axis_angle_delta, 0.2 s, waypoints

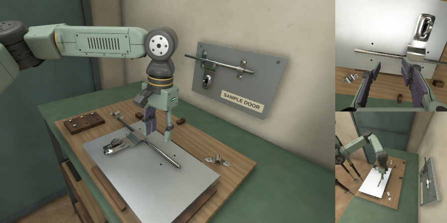R 680 44 96, -1 0 -100, -23 97 0, 53. Camera 423 -295 406, 56 66 -49, 78 -62 6

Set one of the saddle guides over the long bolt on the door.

position: 4.2 -4.8 0.0; rotation: 0.02 -0.05 1.00 9.0; gripper: 4.1
